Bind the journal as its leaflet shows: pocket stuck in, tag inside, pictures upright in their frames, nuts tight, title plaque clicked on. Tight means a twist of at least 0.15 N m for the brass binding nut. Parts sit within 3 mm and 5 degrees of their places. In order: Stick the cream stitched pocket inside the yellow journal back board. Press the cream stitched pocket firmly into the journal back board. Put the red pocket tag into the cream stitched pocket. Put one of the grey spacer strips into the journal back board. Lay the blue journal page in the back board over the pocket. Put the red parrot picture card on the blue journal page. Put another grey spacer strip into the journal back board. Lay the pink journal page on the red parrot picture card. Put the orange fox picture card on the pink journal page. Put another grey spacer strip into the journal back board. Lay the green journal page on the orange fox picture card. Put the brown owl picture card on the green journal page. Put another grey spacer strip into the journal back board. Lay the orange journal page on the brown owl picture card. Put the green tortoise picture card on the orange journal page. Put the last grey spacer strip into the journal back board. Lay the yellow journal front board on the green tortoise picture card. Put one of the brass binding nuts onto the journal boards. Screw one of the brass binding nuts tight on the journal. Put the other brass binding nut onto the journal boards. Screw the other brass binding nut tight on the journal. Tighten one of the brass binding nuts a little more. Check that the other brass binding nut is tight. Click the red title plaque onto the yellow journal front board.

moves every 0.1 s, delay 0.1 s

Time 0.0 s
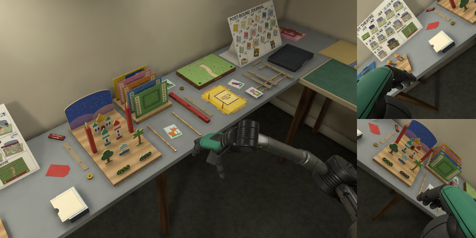C543 R522679392500600500436500577096t515488623i521606624m504606625r487607622l472604602e611674375 L429683307500600499565500424096t515512623i521394624m504394625r487393622l472396602e456684222

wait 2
R500500499499500500500
R499502497497500501500
R498503495495501501500e501499500
R497504493492502502500e502498500
R497504491490502502500e502496501
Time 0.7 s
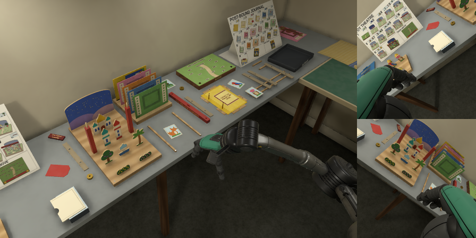C543 R521679391500600496436503577096t515488623i521606624m504606625r487607622l472604602e611674375 L429683308500600499565500424096t515512623i521394624m504394625r487393622l472396602e456684222

R496506489488502503500e502497501
R496506487486503503500e502498500
R496506485483505503500e503498500
R496506483481506503500e503497500
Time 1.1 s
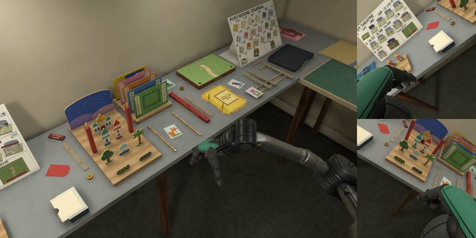C543 R519682386496598480439513578096t515488623i521606624m504606625r487607622l472604602e612673375 L429683308500600499565500424096t515512623i521394624m504394625r487393622l472396602e456685222

R495505481478507503500e504496501
R495501480476508503500e504496500
R495500479473509503500e504497500
R495497478471510502500e505496500
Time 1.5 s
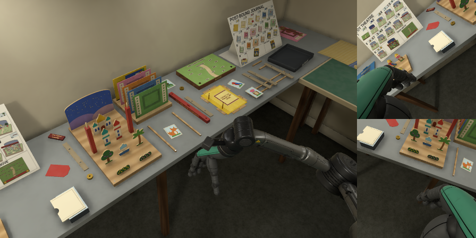C543 R517683378488588453445534577096t515488623i521606624m504606625r487607622l472604602e613671375 L429683307500600499565500424096t515512623i521394624m504394625r487393622l472396602e456685222

R496494479469512501500e506497500
R495489480467514500500e506496500
R495485482465515499500e505495500
R495481484462516497500e506495500
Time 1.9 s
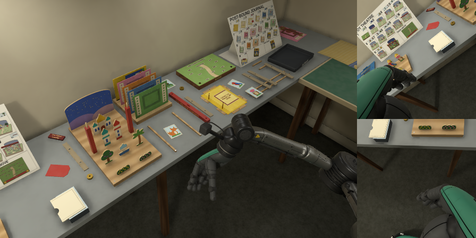C543 R515680368476560424456563564096t515488623i521606624m504606625r487607622l472604602e615670375 L429683308500600500565500424096t515512623i521394624m504394625r487393622l472396602e456684222

R495476486460516497500e507495500
R494471487460515499500e508497500
R493466488460512502500e510500499
R493463490459511505500e512503498
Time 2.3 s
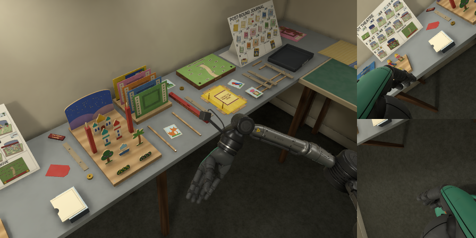C543 R511669361459515410469590529096t515488623i521606624m504606625r487607622l472604602e617668375 L429683308500600500565500424096t515512623i521394624m504394625r487393622l472396602e456685222

R494460495457511506500e514505497
R495459503456512505500e514504497
R496460514455512503500e514503497
R497464525453513501500e514503497
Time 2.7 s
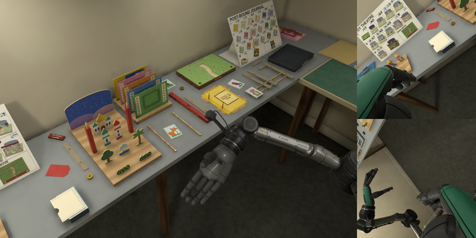C543 R508651359446461425464591480096t515488623i521606624m504606625r487607622l472604602e622669374 L429683307500600500565500424096t515512623i521394624m504394625r487393622l472396602e456684222

R498470535451514499500e515504496
R499477544450514497500e515504496
R500486550450514496500e514502496
R502498555449513494500e515503495
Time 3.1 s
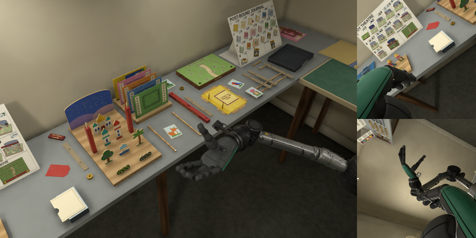C543 R507636374435428476456561434096t515488623i521606624m504606625r487607622l472604602e628670373 L429683308500600500565500424096t515512623i521394624m504394625r487393622l472396602e456684222

R503510558448513492500e514503495
R506522558447512491500e516504494
R508535555446511490500e516502494
R510544550446510490500e515501494
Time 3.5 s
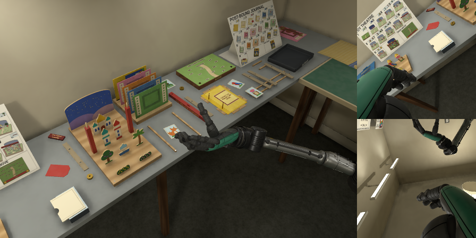C543 R507640400429441539446510416096t515488623i521606624m504606625r487607622l472604602e634671371 L429683307500600500565500424096t515512623i521394624m504394625r487393622l472396602e456685222

R512553542447509489500e514501494
R514561532448508489500e514501494
R517563523448507488500e513500494
R517558514449506487500e512500494
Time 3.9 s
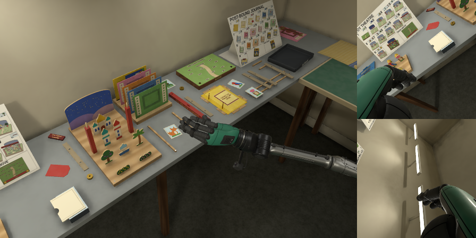C543 R512662419432496573434460436096t515488623i521606624m504606625r487607622l472604602e639671369 L429683308499600500565500424096t515512623i521394624m504394625r487393622l472396602e456684222

R517540507457506486500e509499495
R516522502466504485500e506500497
R515510497472502485500e504500498
R515505491474500486500e502499499
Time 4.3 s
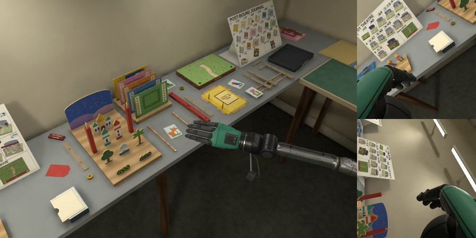C543 R519682423442551563421445472096t515488623i521606624m504606625r487607622l472604602e643671367 L429683308499600500565500424096t515512623i521394624m504394625r487393622l472396602e456684222

R517502486476499487500e502499499
R519501482478497487500e502499499
R520502481480495487500e502499499
R522502483483493487500e500500500
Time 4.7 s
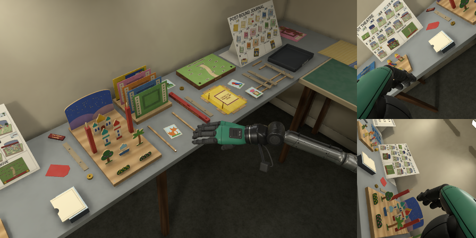C543 R526685417454579540412454488096t515488623i521606624m504606625r487607622l472604602e644670366 L429683308500600500565500424096t515512623i521394624m504394625r487393622l472396602e456684222

R523503484486491487500
R523503485489489488500
R523501486491488490500
R522499486492487492500
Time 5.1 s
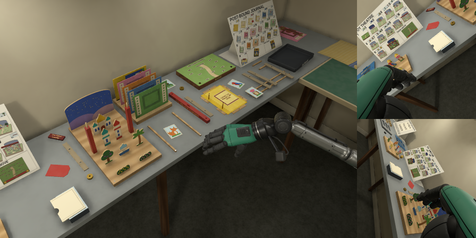C543 R536687409465592517406468486096t515488623i521606624m504606625r487607622l472604602e645670366 L429683308500600500565500424096t515512623i521394624m504394625r487393622l472396602e456684222

R521497486492487494500
R519495487493488495500
R517495488494488496500
R515494489495489497500
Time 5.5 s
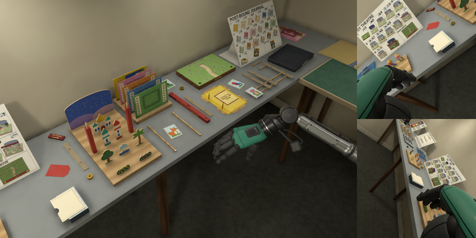C543 R545686402472596502408474473096t515488623i521606624m504606625r487607622l472604602e645669366 L429683308500600500565500424096t515512623i521394624m504394625r487393622l472396602e456684222

R513495490495490498500
R511495492496492498500
R509496494497494499500
R507496495498495499500
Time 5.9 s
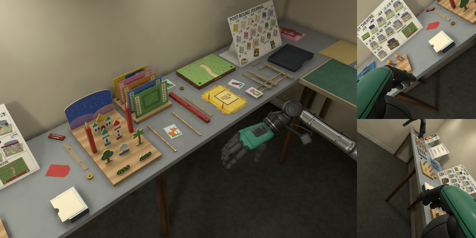C543 R550684398476597492411474461096t515488623i521606624m504606625r487607622l472604602e645669366 L429683308500600500565500424096t515512623i521394624m504394625r487393622l472396602e456684222

R505498497
R502498498499498500500
hold
R500500500500500500500
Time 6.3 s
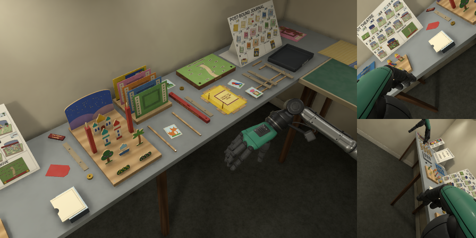C543 R552683396477597489413474458096t515488623i521606624m504606625r487607622l472604602e645669366 L429683308500600500565500424096t515512623i521394624m504394625r487393622l472396602e456684222

hold
hold
L501499499500501500500
L501499499501503500500
L503499498502509500500
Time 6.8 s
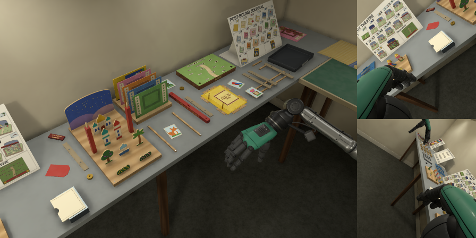C543 R552683396477597489413474458096t515488623i521606624m504606625r487607622l472604602e644669367 L429683307500600499564500424096t515512623i521394624m504394625r487393622l472396602e456684222

L505500497503515500500
L507500496505521500500
L508500495506526500500
L509500495507528500500
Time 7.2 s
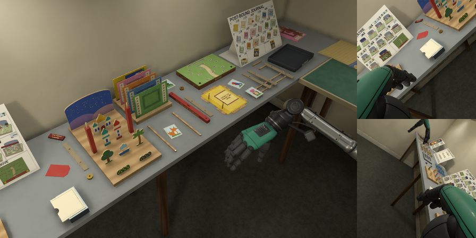C543 R552683396477597489413474458096t515488623i521606624m504606625r487607622l472604602e644669367 L431683307500600504549503413096t515512623i521394624m504394625r487393622l472396602e457685217

L509500495507529500500
L508500495506529500500
L508499496506530500500
L509500496506530500500
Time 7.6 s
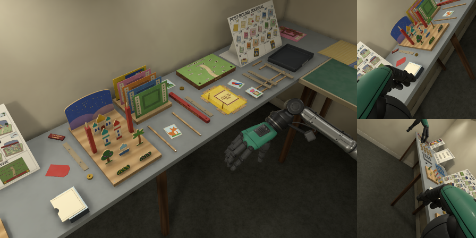C543 R552683396477597489413474458096t515488623i521606624m504606625r487607622l472604602e644669366 L435683305502599512510512401096t515512623i521394624m504394625r487393622l472396602e458688214

L509500496507529500500
L509500495506528500500
L508499496506528500500
L507500497505524500500
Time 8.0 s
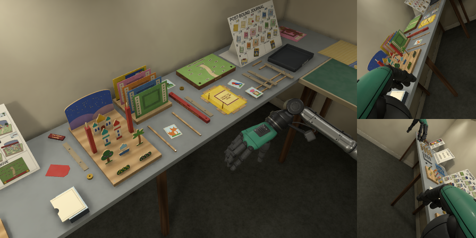C543 R552683396477597489413474458096t515488623i521606624m504606625r487607622l472604602e644669367 L438683304509598519470521407096t515512623i521394624m504394625r487393622l472396602e459691217

L506500498504519500500
L504500498502512500500
L502500499501507500500
hold
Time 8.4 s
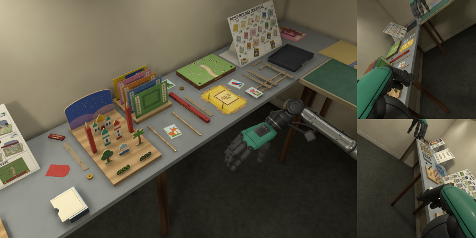C543 R552683396477597489413474458096t515488623i521606624m504606625r487607622l472604602e644669367 L441682303514597521445526420096t515512623i521394624m504394625r487393622l472396602e458691222

hold
hold
hold
B503500500
B506500500
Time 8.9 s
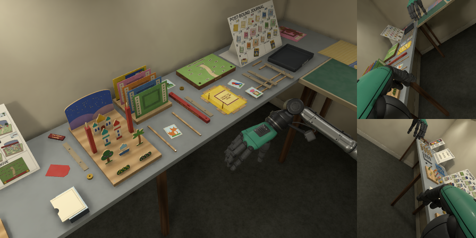C543 R552683396477597489413474458096t515488623i521606624m504606625r487607622l472604602e644669367 L441683303515597521443526422096t515512623i521394624m504394625r487393622l472396602e458691223

B510499500
B513499500
B516499500
B519500500
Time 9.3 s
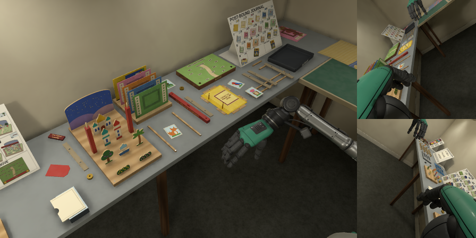C543 R550683400477597489413474458096t515488623i521606624m504606625r487607622l472604602e642669369 L439683306515597521443526422096t515512623i521394624m504394625r487393622l472396602e456691226

B522499500
B525499500
B528498500
B531499500
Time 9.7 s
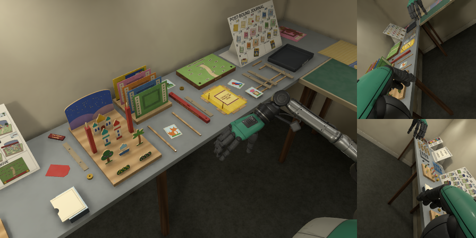C543 R544683407477597489413474458096t515488623i521606624m504606625r487607622l472604602e637669376 L433683313515597521443526422096t515512623i521394624m504394625r487393622l472396602e451691233

B533498500
B535499500
B537498500
B539498500
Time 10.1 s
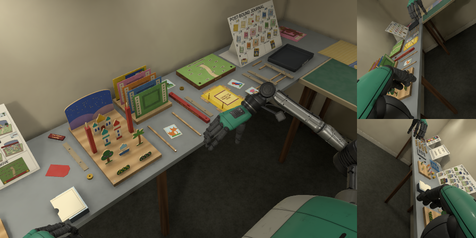C543 R536683418477597489413474458096t515488623i521606624m504606625r487607622l472604602e629669387 L425683324515597521443526422096t515512623i521394624m504394625r487393622l472396602e443691243

B541498500
B543498500
B544498500
B545498500
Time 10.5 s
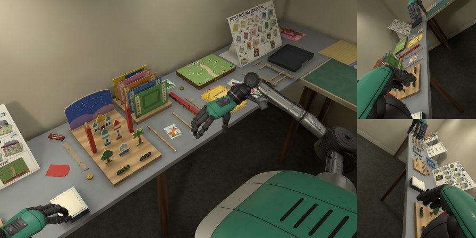C543 R526683431477597489413474458096t515488623i521606624m504606625r487607622l472604602e619669400 L414683338515597521443526422096t515512623i521394624m504394625r487393622l472396602e433691256

B545498500
B546498500
B546498500
B546498499
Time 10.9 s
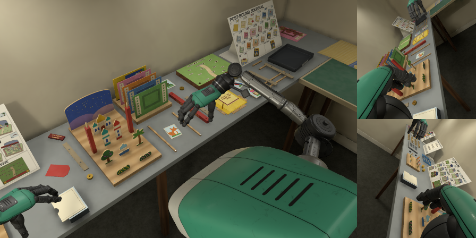C543 R514683446477597489413474458096t515488623i521606624m504606625r487607622l472604602e608669414 L403683352515597521443526422096t515512623i521394624m504394625r487393622l472396602e421691271

B546498500
B546498500
B545498500
B543498500
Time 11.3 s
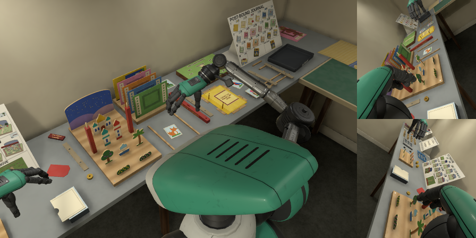C543 R503683461477597489413474458096t515488623i521606624m504606625r487607622l472604602e596669429 L392683367515597521443526422096t515512623i521394624m504394625r487393622l472396602e410691286

B542498500
B541498500
B539498500
B537498500
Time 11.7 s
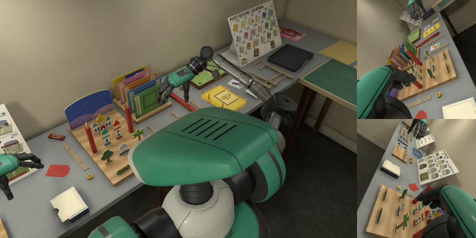C543 R493683474477597489413474458096t515488623i521606624m504606625r487607622l472604602e586669443 L381683381515597521443526422096t515512623i521394624m504394625r487393622l472396602e399691299

B535498500
B533499500
B530499500
B528499500
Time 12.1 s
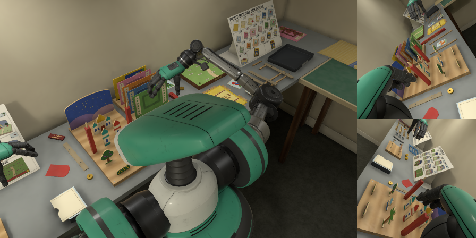C543 R485683484477597488413474458096t515488623i521606624m504606625r487607622l472604602e577669454 L374683391515597521443526422096t515512623i521394624m504394625r487393622l472396602e391691311

B525499500
B522499500
B519499500
B516499500
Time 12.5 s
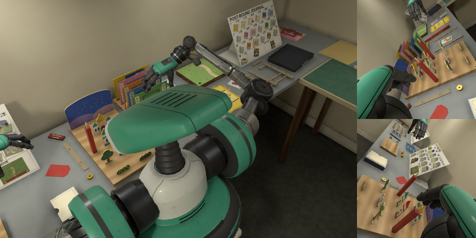C543 R478683493477597488413474458096t515488623i521606624m504606625r487607622l472604602e571669463 L367683400515597521443526422096t515512623i521394624m504394625r487393622l472396602e384691319

B512499500
B509499500
B506500500
hold
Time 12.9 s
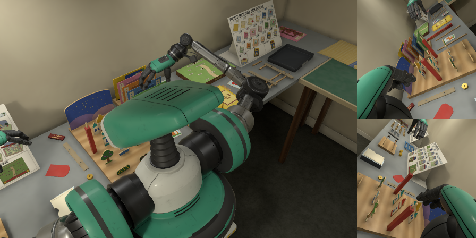C543 R475683497477597489413474458096t515488623i521606624m504606625r487607622l472604602e568669467 L364683404515597521443526422096t515512623i521394624m504394625r487393622l472396602e381691324

hold
hold
L501499499
hold
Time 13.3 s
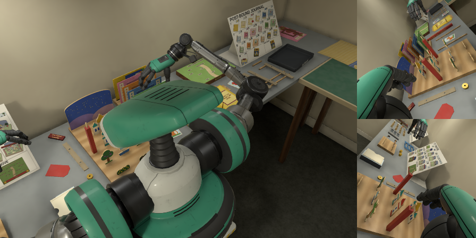C543 R475683497477597489413474458096t515488623i521606624m504606625r487607622l472604602e567669467 L364683404515597521443526422096t515512623i521394624m504394625r487393622l472396602e381691324

hold
hold
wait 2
Ri501500500r500492501l500498501
Ri502500500m501500500r500462496l502480507
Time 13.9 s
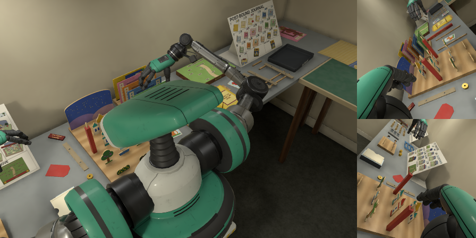C543 R475683497477597489413474458096t515488623i521606624m504606625r487607622l472604602e567669467 L364683404515597521443526422096t515512623i521394624m504394625r487393622l472396602e381691324

Ri502500500m502500500r502437471l505449498
Rm502500500r502447450l507438471
Rr502475452l505460452
Rr501496474l502486463
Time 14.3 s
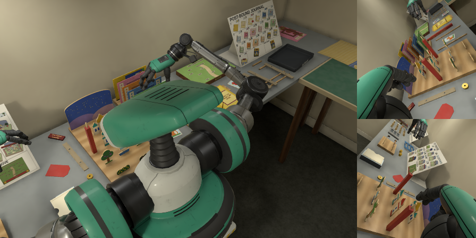C543 R475683497477597489413474458096t515488623i523606624m506606625r489544594l477552599e567669467 L364683404515597521443526422096t515512623i521394624m504394625r487393622l472396602e381691324

Rl500501483
Rr500500498l501500498
R499500499t500501500i500497501m500499500r500500498l500501497
R498501497t500507502i500494502m500496501r500500498l500500498
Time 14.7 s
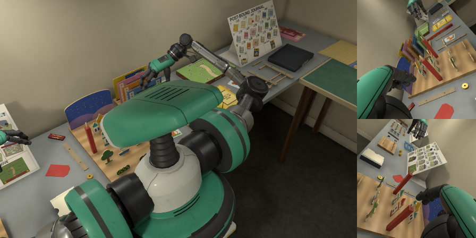C543 R475683497477597489413474458096t515488623i523606624m506606625r490540568l479538562e567669467 L364683404515597521443526422096t515512623i521394624m504394625r487393622l472396602e381691324

R494503491t500502501i501498501m500498500r500500499
R488507483501499499500t500506502i500497501m500497500
R480511473501498498500t500499500i500501500m500499500
R472514464501497498500
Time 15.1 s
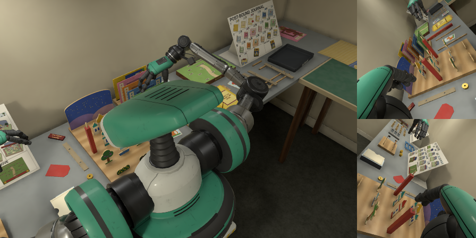C543 R473684494477597489413475457096t515492624i524602626m506603626r490540566l478539560e567669467 L364683404515597521443526422096t515512623i521394624m504394625r487393622l472396602e381691324

R468516458502497498500
R466518455502497498500
R465518454502497497500
R465519454502497497500e477509508
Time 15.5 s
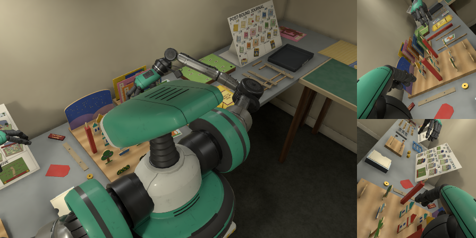C543 R460691478481598490414479453096t515491624i523601626m506603626r490540566l478539560e563673469 L364683404515597521443526422096t515512623i521394624m504394625r487393622l472396602e381691324

R465518454502497498500e474508508
R465518454502497498500e470509508
R465518454502497498500
R465518454502497498500
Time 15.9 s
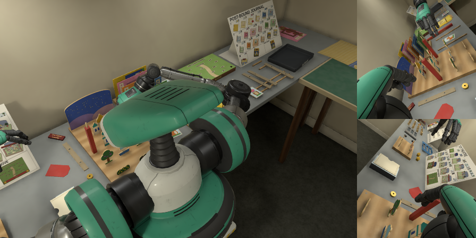C543 R446699459486599492416484449096t515491624i523601626m506603626r490540566l478539560e552677472 L364683404515597521443526422096t515512623i521394624m504394625r487393622l472396602e381691324

R465518454502497498500
R465518454502497498500
R465518454502497498500
R466518455502497498500e453507496
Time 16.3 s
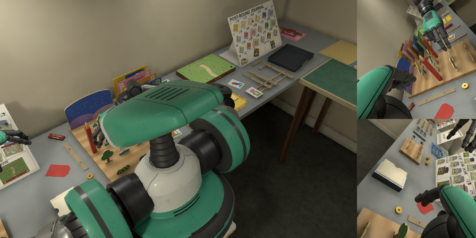C543 R432706441490599494417489445096t515491624i523601626m506603626r490540566l478539560e535682474 L364683404515597521443526422096t515512623i521394624m504394625r487393622l472396602e381691324

R466519455502497498500e452505493
R465519455502497498500
R465518455502497498500
R465518455502497498500
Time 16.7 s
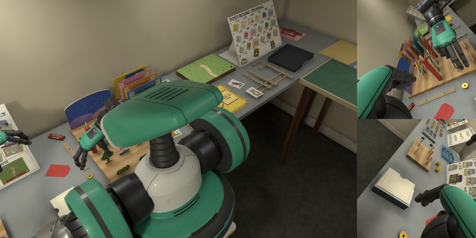C543 R418714423494600496420493441096t515491624i523601626m506603626r490540566l478539560e515684471 L364683404515597521443526422096t515512623i521394624m504394625r487393622l472396602e381691324

R466518456502497498500
R467518456502497498500
R470516461501498499500
R475513467501498499500e468499477
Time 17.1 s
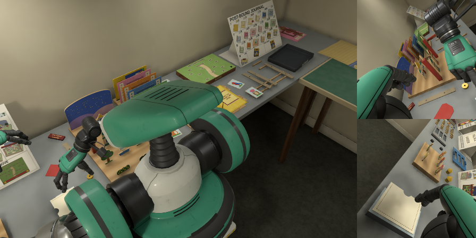C543 R404722404499600499422498437096t515491624i523601626m506603626r490540566l478539560e495687462 L364683404515597521443526422096t515512623i521394624m504394625r487393622l472396602e381691324

R482510478
R489505488501499500500
R496503496
R499500499
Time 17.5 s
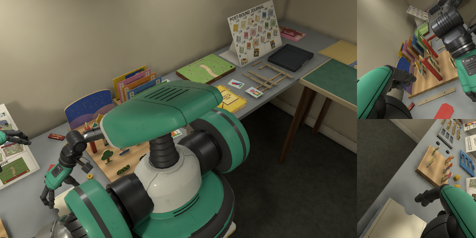C543 R396726394500600500424500435096t515491624i523601626m506603626r490540566l478539560e485687454 L364683404515597521443526422096t515512623i521394624m504394625r487393622l472396602e381691324

hold
hold
R498508500
R497517500500501500500
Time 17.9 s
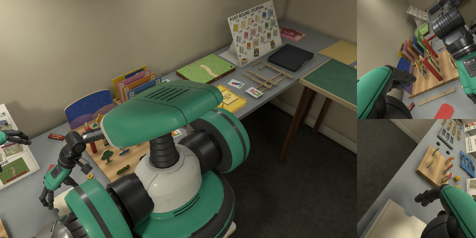C543 R396726394500600500424500435096t515491624i523601626m506603626r490540566l478539560e484687454 L364683404515597521443526422096t515512623i521394624m504394625r487393622l472396602e381691324

R497524500
R498525500
R499521500
R500513500
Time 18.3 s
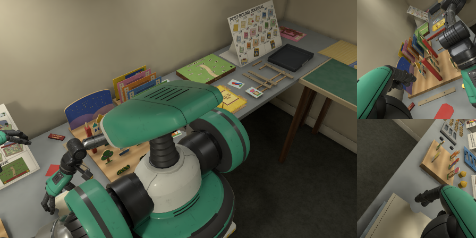C543 R395736394500600500423500436096t515491624i523601626m506603626r490540566l478539560e485690452 L364683404515597521443526422096t515512623i521394624m504394625r487393622l472396602e381691324

R500508500
R500505500
R500504500
Rt500504501
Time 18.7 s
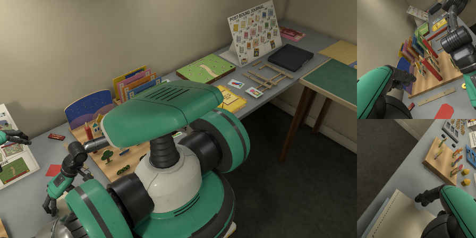C543 R395739394500600501423500436096t515488623i523601626m506603626r490540566l478539560e485692451 L364683404515597521443526422096t515512623i521394624m504394625r487393622l472396602e381691324

hold
Rt500506502
hold
Rt501503501i500505498m500504499
R500498499
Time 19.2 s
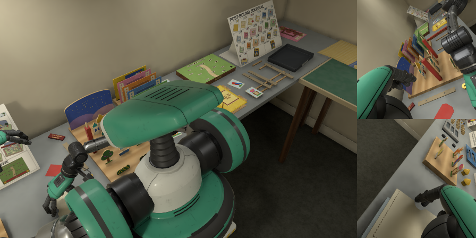C543 R395739394500600501423500436096t515488623i523601626m506603626r490540566l478539560e485692451 L364683404515597521443526422096t515512623i521394624m504394625r487393622l472396602e381691324

R501497500m500503500
R502496502
R503498503
R502501502
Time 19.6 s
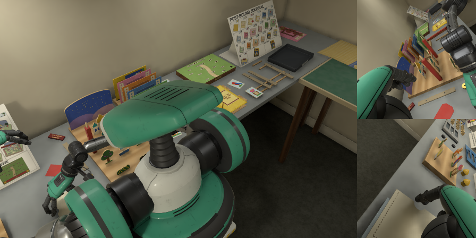C543 R395738394500600500423500436096t515489623i523602625m506607625r490540566l478539560e485692452 L364683404515597521443526422096t515512623i521394624m504394625r487393622l472396602e381691324

R501504501t500499500
R500505500t500498500
R500504500
hold
